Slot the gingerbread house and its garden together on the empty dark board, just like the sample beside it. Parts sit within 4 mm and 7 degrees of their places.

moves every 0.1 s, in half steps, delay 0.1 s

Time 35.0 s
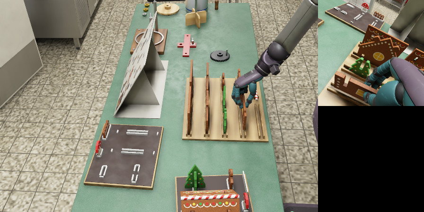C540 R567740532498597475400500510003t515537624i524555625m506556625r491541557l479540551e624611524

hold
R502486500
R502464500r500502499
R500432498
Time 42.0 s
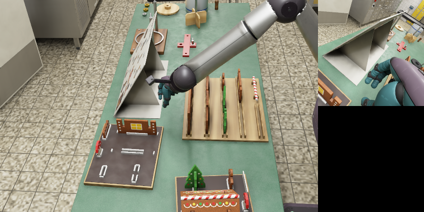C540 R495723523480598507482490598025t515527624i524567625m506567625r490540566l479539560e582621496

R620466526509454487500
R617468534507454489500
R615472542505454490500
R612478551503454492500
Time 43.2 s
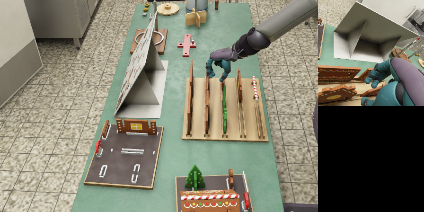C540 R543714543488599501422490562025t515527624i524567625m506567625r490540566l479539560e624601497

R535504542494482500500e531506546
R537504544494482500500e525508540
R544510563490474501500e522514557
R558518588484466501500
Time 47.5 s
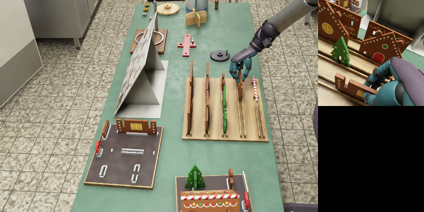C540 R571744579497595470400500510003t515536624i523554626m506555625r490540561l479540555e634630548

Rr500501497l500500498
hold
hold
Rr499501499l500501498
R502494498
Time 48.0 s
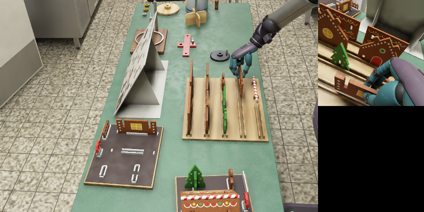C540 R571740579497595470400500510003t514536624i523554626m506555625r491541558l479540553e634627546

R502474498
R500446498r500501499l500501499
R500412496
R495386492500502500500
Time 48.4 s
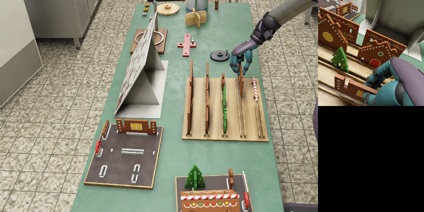C540 R571735579497595470400500510003t514536624i523554626m506555625r490542556l478542551e634625544

R477380480498510502500
R453390463496520504500
R428422443496532506500
R413454430495542508500
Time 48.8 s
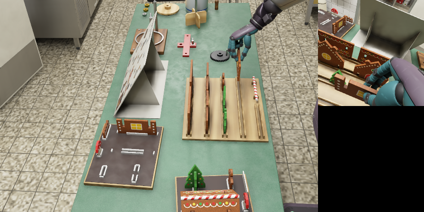C540 R566716575493595469401499517003t514536624i523554626m506555625r490542556l478542551e634615532

R403480422495546508500
R398494421495546508500
R396498421495546508500
R398500419494548506500
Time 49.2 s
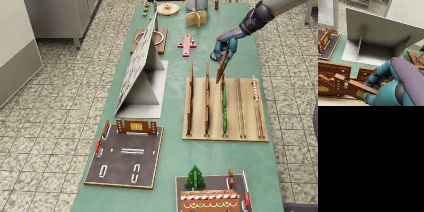C540 R548712563481593470410495543003t514536624i523554626m506555625r490542556l478542551e631609522

R398500417496548506500
R398498415496548504500
R406498420498544502500
R415498428498538502500
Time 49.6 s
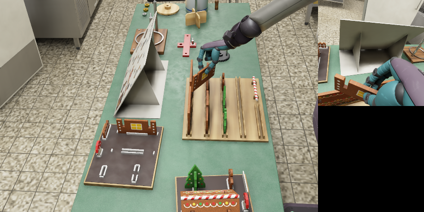C540 R529712549469592474426494567003t514536624i523554626m506555625r490542556l478542551e625607517

R417498433498536500500
R411496428498540500500e427506457
R400496419498544498500
R396498409498546496500
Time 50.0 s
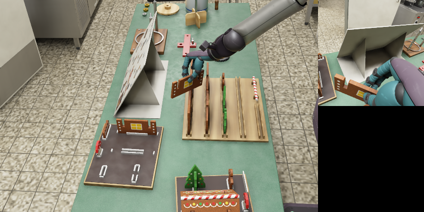C540 R513712537464591481444495583003t514536624i523554626m506555625r490542556l478542551e613607508

R396498409498546494500
R395498407498546494500
R395498407497546492500
R395498407497546492500
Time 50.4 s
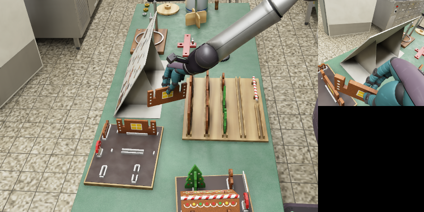C540 R494712522463592490469498595003t514536624i523554626m506555625r490542556l478542551e598613506

R396498409497546492500
R398500409498544494500
R402508412498542494500
R411528422498540494500
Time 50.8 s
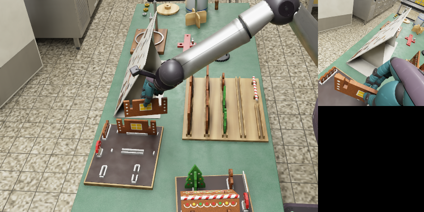C540 R475712506465594498495501600003t514536624i523554626m506555625r490542556l478542551e578626499

R428552437498534496500
R451574459500522498500
R473586480500512500500
R490592495500506500500
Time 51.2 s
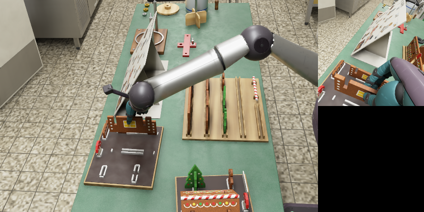C540 R462722495469595503514501599003t514536624i523554626m506555625r490542556l478542551e561646488

R498592500
R500582500
R502564500
R502536502
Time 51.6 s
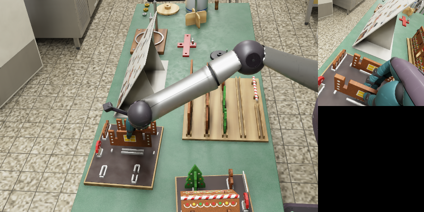C540 R461738495469595503516502599003t514536624i523554626m506555625r490542556l478542551e557657486

hold
hold
hold
hold
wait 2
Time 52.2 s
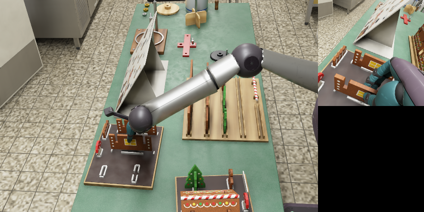C540 R461741495469595503516502599003t514536624i523554626m506555625r490542556l478542551e556659486

R504498506
hold
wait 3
R502500500
R504504500502502500500
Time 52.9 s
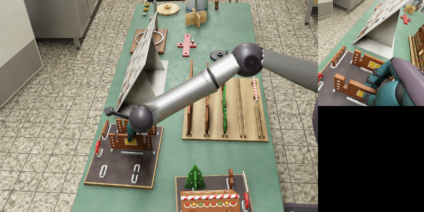C540 R462741495469595503516502599003t514536624i523554626m506555625r490542556l478542551e556659486

R504510500
R504514502
R502514502
R502514502
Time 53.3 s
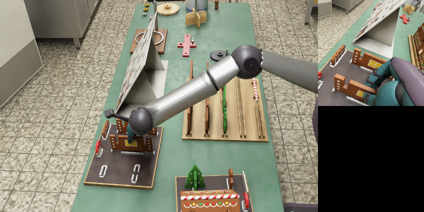C540 R462743495469595505516501599003t514536624i523554626m506555625r490542556l478542551e555660485

R502514502
R502514502t501512496i498491496r500501500
R502510502
hold
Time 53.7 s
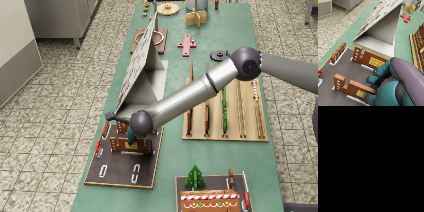C540 R462746495469595505516501599003t514536624i523554625m506555625r490542556l478542551e555662485

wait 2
Rt500506499i499496499m500497499
Rt499500500i500499500m500499500
Rt500498500i500502500m500502500
Rt500496500i500504500m500504500
Rt501491500i500510500m500511500r500499502l500499501
Rt501492500i500511500r500498504l501498505
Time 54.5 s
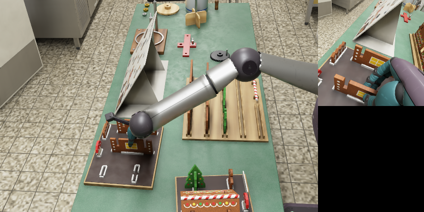C540 R462746495469595505516501599008t514534624i523556625m506557625r490543556l478542551e555663485

Rt501496500r500499503l500499504
Rr500499506l501498504
Rl500499504
Ri501500500r500499505l501499504
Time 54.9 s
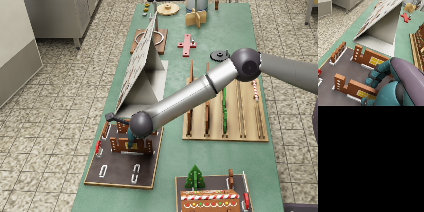C540 R462746495469595505516501599025t515527624i523567625m506567625r490541561l478540555e555663485

R506486502r500500502
R512466501r500500502
R524444502502494500500l500500501
R538428505504484500500e533412516
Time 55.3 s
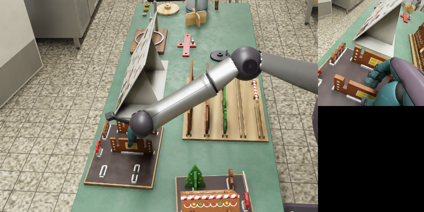C540 R462744495469595505516501599025t515527624i524567625m506567625r490540565l479539559e555661486

R547430509508472497500
R549448515510462495500
R547470519510458495500
R543486519510456495500
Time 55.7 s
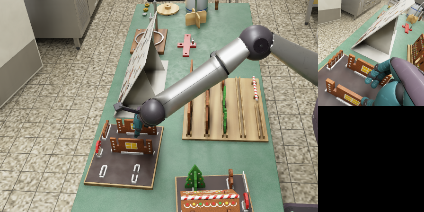C540 R469733496469595504503496600025t515527624i524567625m506567625r490540566l479539560e562645489

R541492519510456495500
R541496517510456495500
R541496519510456495500
R542496521510456495500
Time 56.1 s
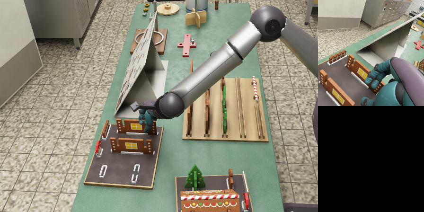C540 R476731499471596502476491597025t515527624i524567625m506567625r490540566l479539560e570634494

R542496523510456495500
R544494525510456495500
R548494527510456495500
R552492529510456493500
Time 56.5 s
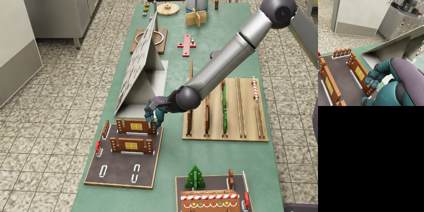C540 R483731503474596500451486586025t515527624i524567625m506567625r490540566l479539560e577627497

R556490534509456491500
R561488538507456491500
R567486542507456491500
R571484547507456489500
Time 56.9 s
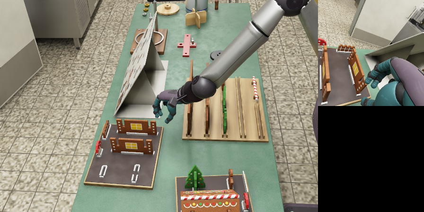C540 R492730508478598500429484569025t515527624i524567625m506567625r490540566l479539560e585620501

R580480553507456487500
R586478560505456488500
R595474564505456486500
R599472569505458484500
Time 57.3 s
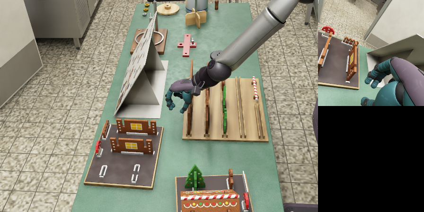C540 R506727517485599499412487547025t515527624i524567625m506567625r490540566l479539560e597613505

R601472571505458484500
R601472573505460484500
R591482564503464486500
R567498546501474490500
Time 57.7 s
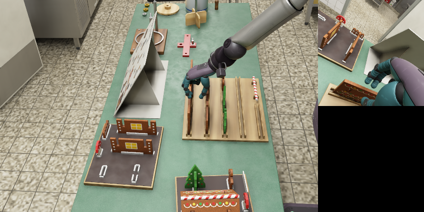C540 R523722529495600499403495522025t515527624i524567625m506567625r490540566l479539560e610607506

R540510527502484494500
R519512513500492496500
hold
R502500500
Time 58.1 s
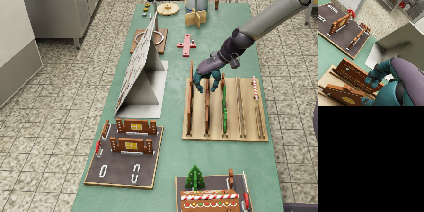C540 R532722535500600500401500510025t515527624i524567625m506567625r490540566l479539560e614606508

hold
hold
R502512498t500505500i500495500m500495500
R504526498
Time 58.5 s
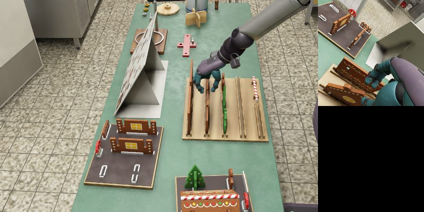C540 R533723535500600500400500510025t515527624i524567625m506567625r490540566l479539560e614607508

R504540498t500505500i500494500m500495500
R504544500t500504500i500494500m500495500
R502540500t500504500i500494500m500495500
R502530500t500504500i500494500m500495500
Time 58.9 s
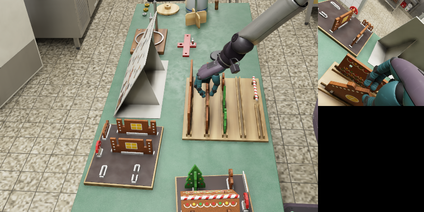C540 R533728535500600500400500510013t515533624i524560626m506561625r490540566l479539560e613609514

R502516498t500504500i499494500m500495500
R502506498i499497500m500495500
Rt500502499m500500499
Rt501508497i499496498m500499498r500500499l500500499
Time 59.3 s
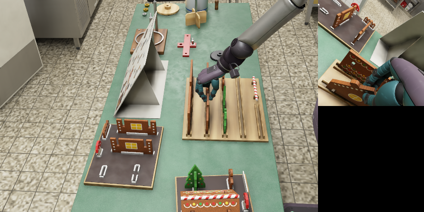C540 R533732535500600500400500510005t515535625i524555626m506555626r490540566l479539560e613612519

Rt501513495i499494497m500496497r500500497l501500497
Rt502516495i499492497m500494498
Rt501514496m500494498r500500497l501501497
Rr500500497l501500497
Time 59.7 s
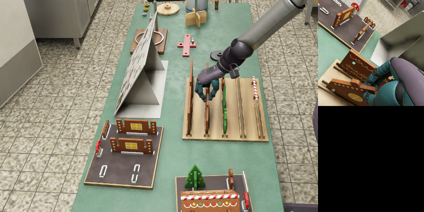C540 R533733535500600500400500510004t515537624i524555626m506555625r490540564l479539557e613612519

R504492500l500500498
R504482500t501514495m499494497r500500497l500500498
R502464500
R502452500r500501497l500501498
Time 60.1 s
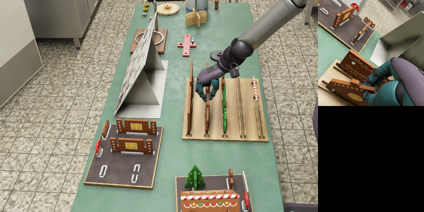C540 R533732535500600500400500510003t515537624i525555626m506555625r490540560l479539554e613611518

R502458498e500478448
hold
Rt502514495r499501498l500501499
hold
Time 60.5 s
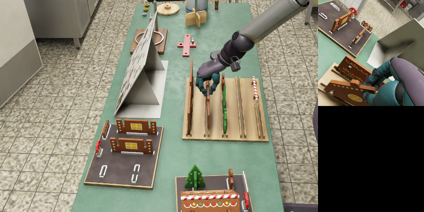C540 R533725535500600500400500510003t515537624i525555626m506555625r491541558l479540552e613607510

hold
R502498500
R502494500i497492497r500501499l500501499
R502478500
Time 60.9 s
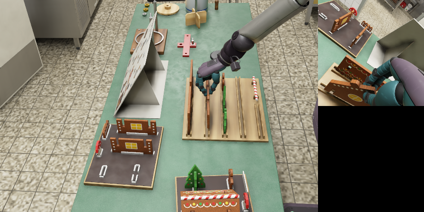C540 R533725535500600500400500510003t515537624i525555626m506555625r490542556l478541552e613607510

R500454500
R492424501
R482400499500502500500
R462392497500506502500
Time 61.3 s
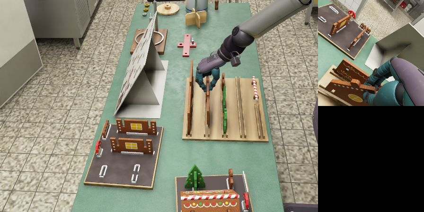C540 R532719535500600500400500510003t515537624i523555626m506555625r490543556l478542551e614605504

R441398492498508502500
R418422479498508502500
R401450465498508502500
R394480449500506502500
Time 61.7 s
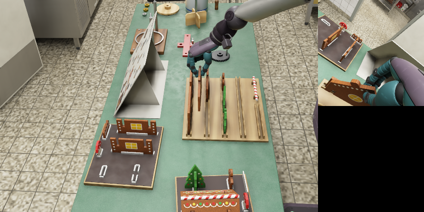C540 R523701534499600499401499513003t515537624i523555626m506555625r490543556l478542551e615603495

R392500441
R395514435
R397522433
R399526431
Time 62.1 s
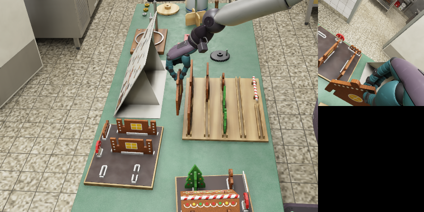C540 R504700525499600499401499516003t515537624i523555626m506555625r490543556l478542551e603607492

R399530431502502502500
R401530433
R409530436
R433532452
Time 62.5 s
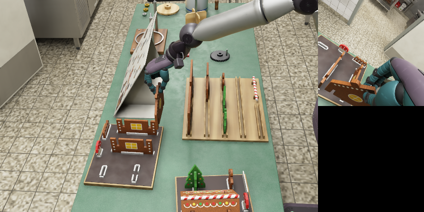C540 R485705513499600500401499517003t515537624i523555626m506555625r490543556l478542551e589614487

R458534469500500500500
R481524487
hold
hold
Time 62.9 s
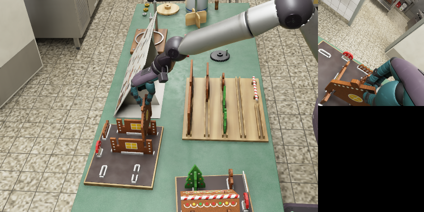C540 R476711506499600500401499517003t515537624i523555626m506555625r490543556l478542551e581621483

hold
R502502502500496502500
R502504502498494502500
R502510502
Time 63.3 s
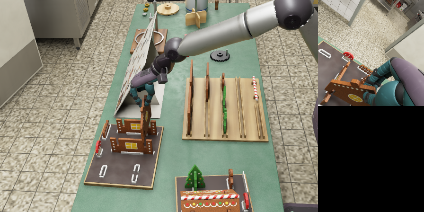C540 R475711506498600500401498516003t515537624i523555626m506555625r490543556l478542551e581621483

R504514502
R504518502
R504520500t501513495
R502524500
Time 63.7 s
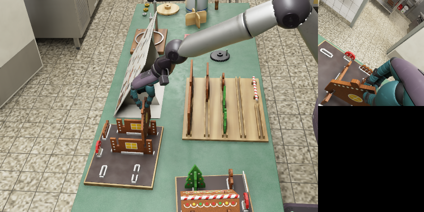C540 R475714506498600499401498514003t515537624i523555626m506555625r490543556l478542551e580621485

R502530500
R502534502
R502538502
R502538502
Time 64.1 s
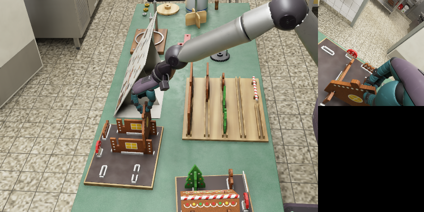C540 R475719506498600499401498514003t515537624i523555626m506555625r490543556l478542551e578623486

R502538500
R502536500
R504546496
R504542498
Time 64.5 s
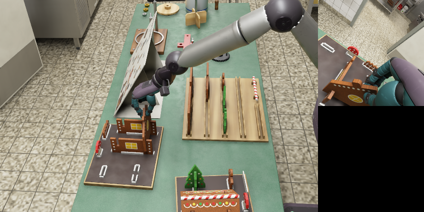C540 R475725507497600500401497514003t514537624i523554626m506555625r490543556l478542551e576625488

R504534498
R504514500
hold
hold
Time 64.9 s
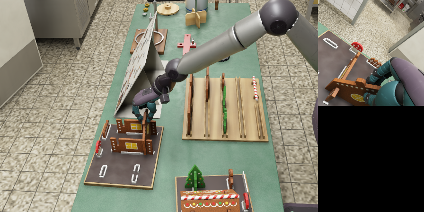C540 R475731506498600499401498514003t514537624i523554626m506555625r490543556l478542551e574628489

hold
hold
R502486502
R502474502
R502464502
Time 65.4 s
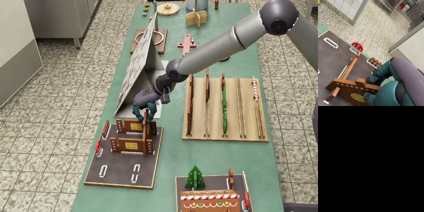C540 R475731506498600499401498514003t514537624i523554626m506555625r490543556l478542551e574628489

R502460500
R502460500
R502458500t503514496i499492497m500495498
R502460502
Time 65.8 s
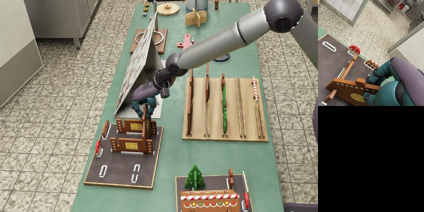C540 R475725506498600499401498514003t514537624i523554626m506555625r490543556l478542551e576625487

R502460502
R502460500
R502462498502500500500
R502472496506500500500
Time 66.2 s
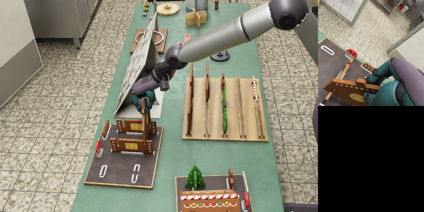C540 R475718506498600499401498514003t514537624i524554626m506556625r490543556l478542551e579622486

R500484494508500499500
R499494492508500499500
Rt504513496m499493497
hold
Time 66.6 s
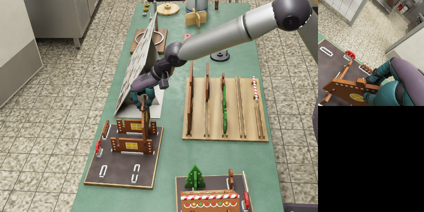C540 R475715505498600503401498514003t514537624i524554626m506556625r490543556l478542551e580622483

hold
R504498502
hold
R504500502504500502500t503514495m500495497
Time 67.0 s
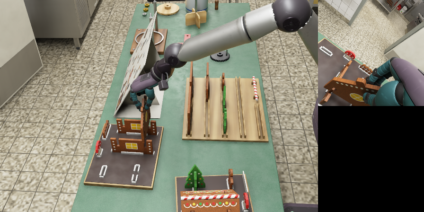C540 R475715505498600504401498514003t515536624i524554626m505555625r490543556l478542551e579622482

R504504502508500501500
R504510500508500501500
R504514500
R504518502
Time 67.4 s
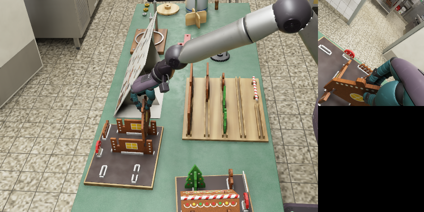C540 R475715505498600508401497514003t515537624i524554626m506555625r490543556l478542551e579622480

R504520502
R502524502
R502530502
R502536502
